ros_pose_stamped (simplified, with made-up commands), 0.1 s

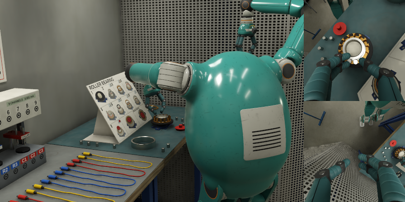R 324 -297 365, 1 -1 -100, 6 100 -1, 19, tips 0 -19 145, 12 17 146, -12 17 146. L 511 110 75, -46 -12 -88, 9 98 -18, 20, tips 0 19 146, 12 -17 147, -12 -18 147. Base. Camera -1209 794 577, 91 -34 -24, -36 -93 -3
right_pose: {position: {x: 0.3245, y: -0.2968, z: 0.3647}, orientation: {x: 0.031, y: 0.999, z: -0.005, w: 0.005}}
right_gripper: {position: 0.0192}
right_thumb: {thumb_x: 0.0000, thumb_y: -0.0190, thumb_z: 0.1454}
right_index: {index_x: 0.0115, index_y: 0.0173, index_z: 0.1464}
right_middle: {middle_x: -0.0115, middle_y: 0.0173, middle_z: 0.1464}
left_pose: {position: {x: 0.5107, y: 0.1096, z: 0.0749}, orientation: {x: -0.066, y: -0.968, z: 0.079, w: 0.231}}
left_gripper: {position: 0.0196}
left_thumb: {thumb_x: 0.0000, thumb_y: 0.0191, thumb_z: 0.1458}
left_index: {index_x: 0.0115, index_y: -0.0173, index_z: 0.1466}
left_middle: {middle_x: -0.0115, middle_y: -0.0181, middle_z: 0.1465}
base: {forward: 0.0000, left: 0.0000, turn_left: 0.000}

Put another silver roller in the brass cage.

right_pose: {position: {x: 0.3243, y: -0.2968, z: 0.3649}, orientation: {x: 0.031, y: 0.999, z: -0.005, w: 0.005}}
right_gripper: {position: 0.0193}
right_thumb: {thumb_x: 0.0000, thumb_y: -0.0187, thumb_z: 0.1449}
right_index: {index_x: 0.0115, index_y: 0.0177, index_z: 0.1472}
right_middle: {middle_x: -0.0115, middle_y: 0.0177, middle_z: 0.1472}
left_pose: {position: {x: 0.5064, y: 0.1195, z: 0.0907}, orientation: {x: -0.085, y: -0.970, z: 0.077, w: 0.215}}
left_gripper: {position: 0.0199}
left_thumb: {thumb_x: 0.0000, thumb_y: 0.0190, thumb_z: 0.1458}
left_index: {index_x: 0.0115, index_y: -0.0177, index_z: 0.1468}
left_middle: {middle_x: -0.0115, middle_y: -0.0185, middle_z: 0.1465}
